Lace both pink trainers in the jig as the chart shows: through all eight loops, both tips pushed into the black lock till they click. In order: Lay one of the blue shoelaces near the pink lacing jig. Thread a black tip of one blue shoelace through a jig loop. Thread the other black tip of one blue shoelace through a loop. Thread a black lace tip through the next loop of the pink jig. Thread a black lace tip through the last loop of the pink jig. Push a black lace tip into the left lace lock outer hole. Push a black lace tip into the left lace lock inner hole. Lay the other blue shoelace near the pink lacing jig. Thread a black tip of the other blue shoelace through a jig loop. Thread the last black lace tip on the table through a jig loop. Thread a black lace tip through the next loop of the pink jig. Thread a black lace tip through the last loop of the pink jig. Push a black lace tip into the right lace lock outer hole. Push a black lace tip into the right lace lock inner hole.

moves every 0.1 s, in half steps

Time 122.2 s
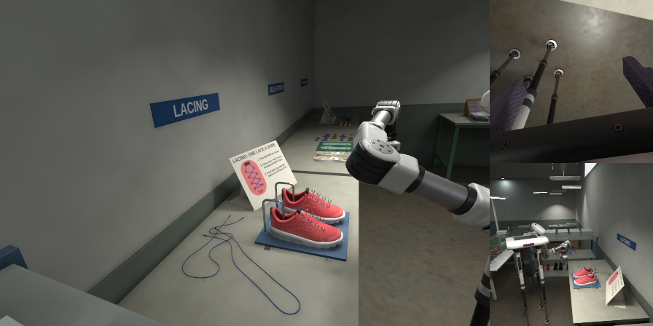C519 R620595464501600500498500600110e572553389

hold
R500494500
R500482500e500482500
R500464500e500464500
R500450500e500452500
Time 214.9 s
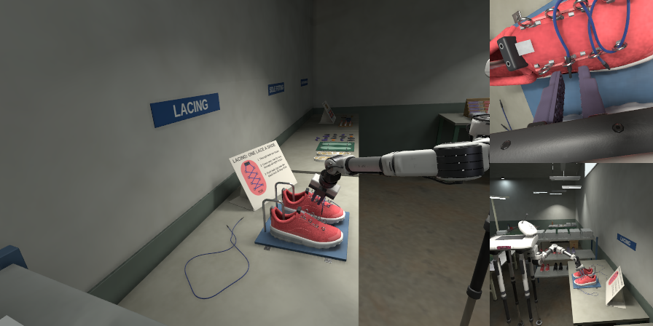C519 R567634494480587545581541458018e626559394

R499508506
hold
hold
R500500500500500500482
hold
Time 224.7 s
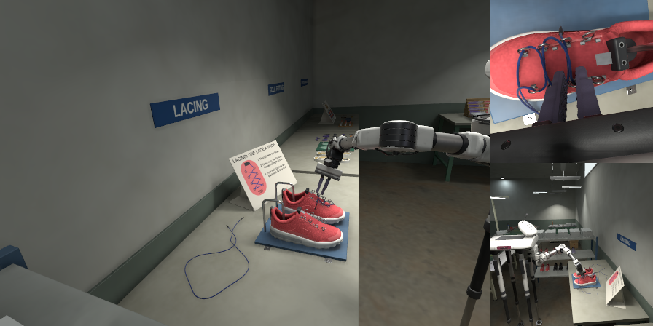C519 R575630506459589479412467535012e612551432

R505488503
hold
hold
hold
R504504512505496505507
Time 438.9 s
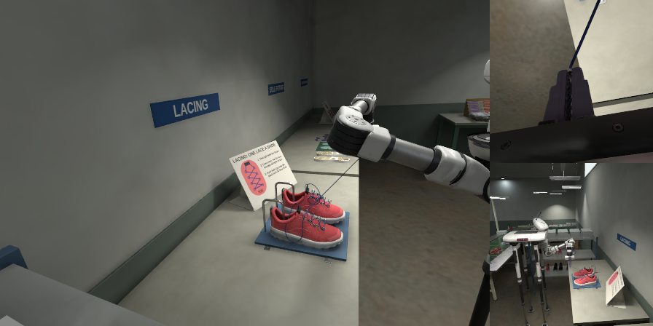C519 R618587501511596524408501538004e567541409

hold
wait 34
R479504493491504507500
R457512482482508515500e503498510
R435520473471512520500e499516518
R420526467463516526500e502514524
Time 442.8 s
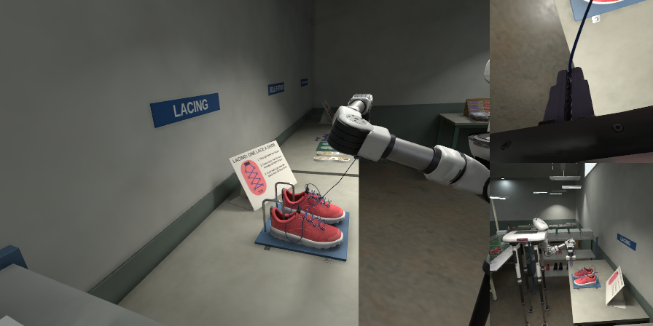C519 R610589498504599512410498543004e567542411

R408530463460518530500e507498523
R405530459458520532500
R407530461458518532500e517472522
R410530463458518532500e520470523
R407532461458518532500e518478524
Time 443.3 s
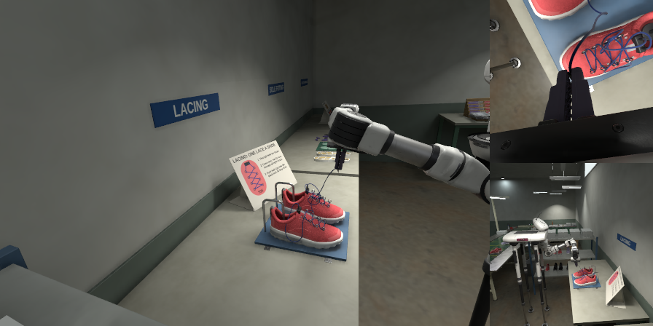C519 R587597489477595478420494559004e570539416

R405532459456520533500
R405532459456520533500
R407534461458518530500
R416532464467514525500
R424530465476510518500
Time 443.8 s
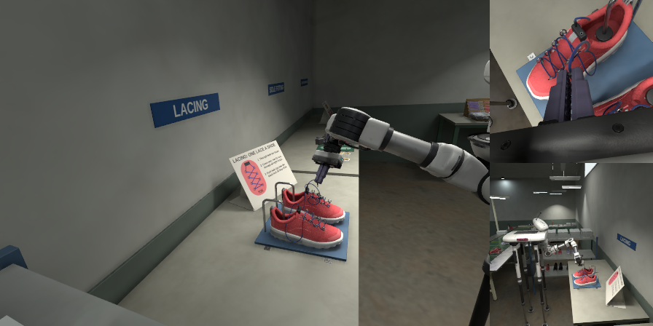C519 R564606479449572453431498573004e572538422

R428530466487508510500
R432530466
R443528470
R458524476
R473518484
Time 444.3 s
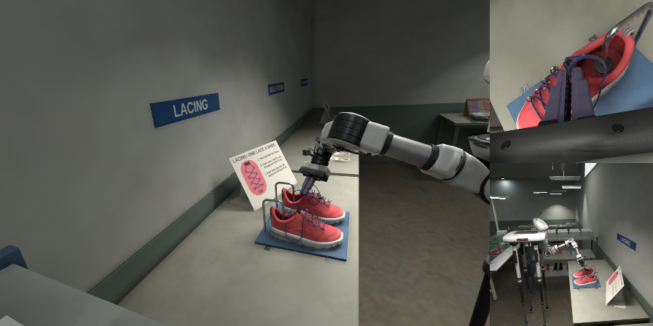C519 R548614471445568451434500575004e569541416

R484514490
R493508495
hold
hold
hold
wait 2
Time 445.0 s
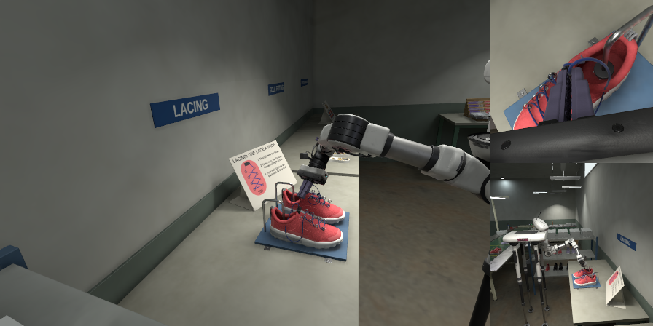C519 R546615469444568452434500575004e568542414

R500512498498500502500
R499522494497500505500
R499524494
R497516496
R495510497
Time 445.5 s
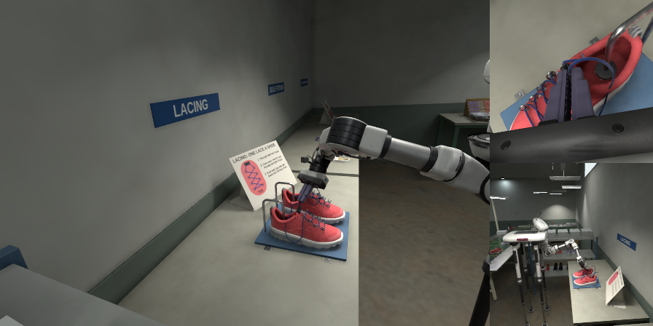C519 R546620468443566450434499575004e567544416

R495508497
R498508498
R498510498
R498512498
hold
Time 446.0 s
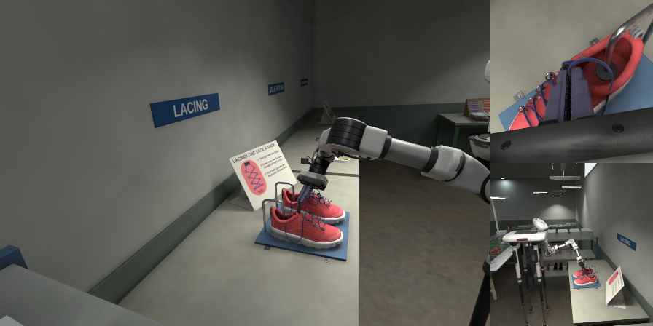C519 R545620468442565450434499575004e567544416

hold
hold
hold
R500506500
R502510500
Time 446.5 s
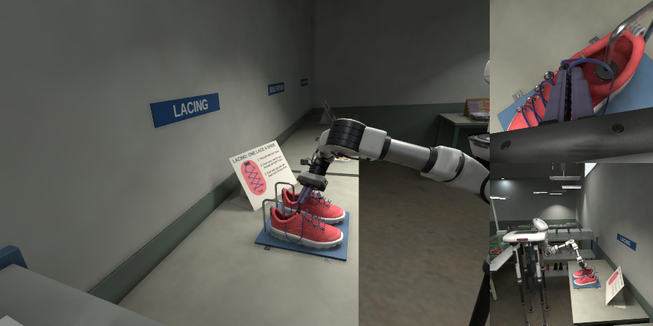C519 R545621468443565450434499575004e567545416

R502514500
R502516500
hold
hold
hold
R502506500
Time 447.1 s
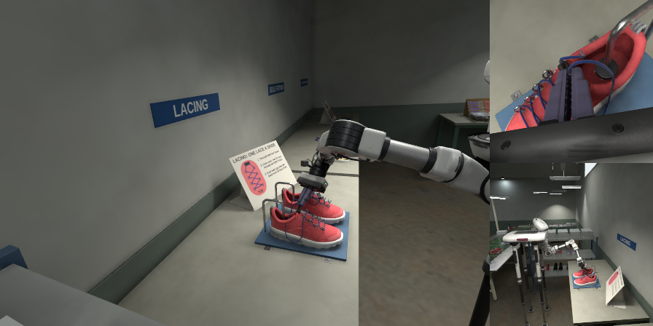C519 R545623468442565450434499575004e567546416

hold
R502504500
R502502500500498498510
R502502500500498498508
hold
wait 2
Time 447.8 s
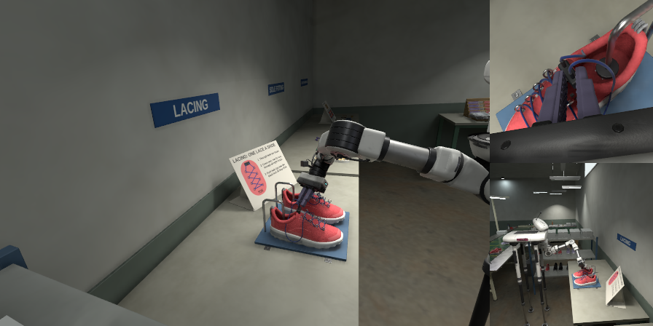C519 R546623468443565450433500575012e567546416

hold
hold
R503496504
R507492507
R514484512
R518474515
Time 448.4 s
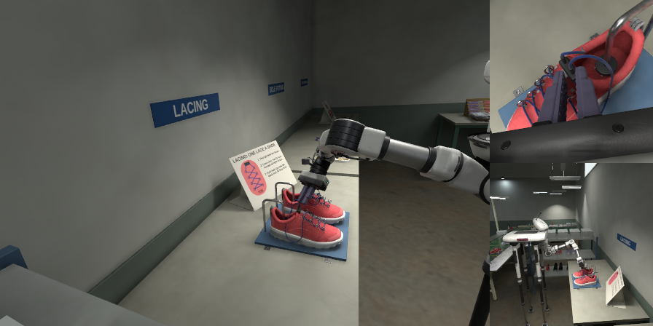C519 R548621470444566450433500575012e568545417

R523460519502500500500
R529450520504500497540
R547444519512500486540
R567442518521500475540
R583442516529500465540
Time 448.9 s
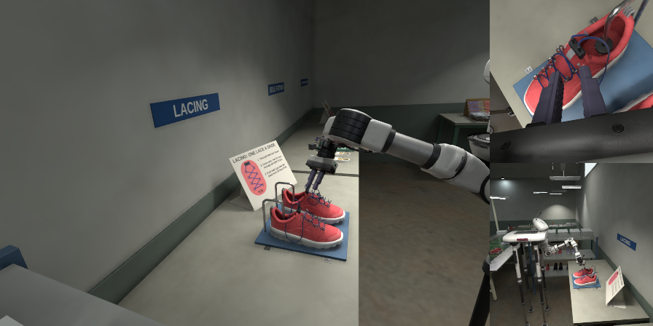C519 R560607475452577458434499575027e570538415

R591444515535500461540
R593444515536500456540
R595446514536500456540e485508440
R595448514536500456540
R589450513534498459540
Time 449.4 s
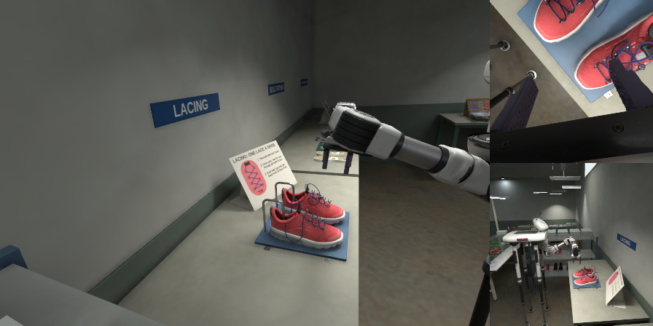C519 R584593479485598487434500575089e567537401

R572458512529498465529
R554468508523500474500
R529484504512500484500
hold
R502500502
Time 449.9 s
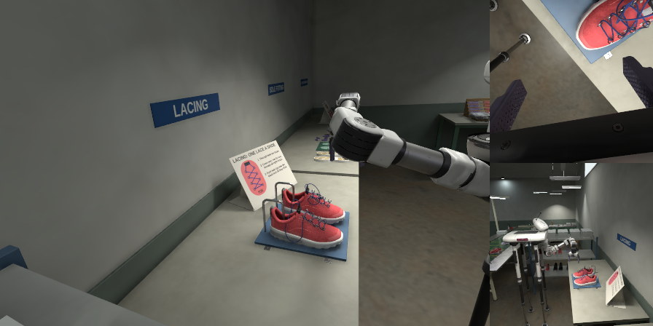C519 R594587480501600500433500575110e565540394

hold
R500500500
hold
hold
hold
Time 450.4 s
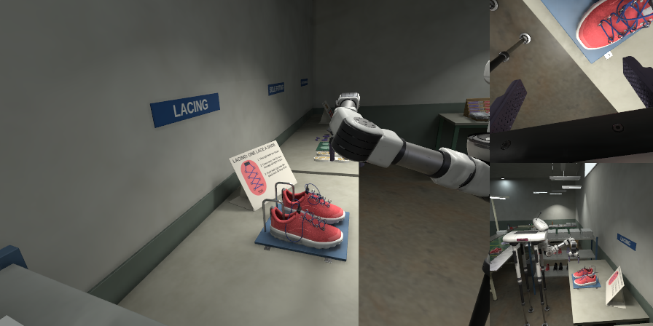C519 R594587480501600500433500575110e565541395

hold
hold
hold
hold
hold
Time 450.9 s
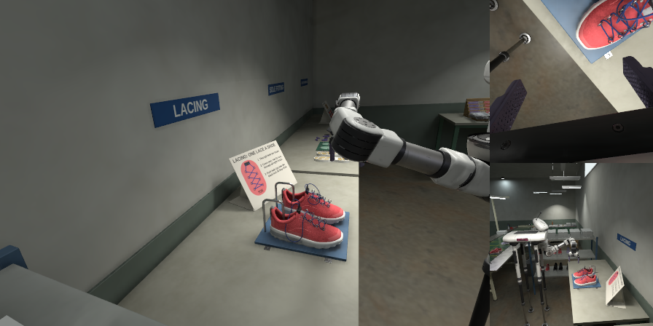C519 R594587480501600500433500575110e565541395

done
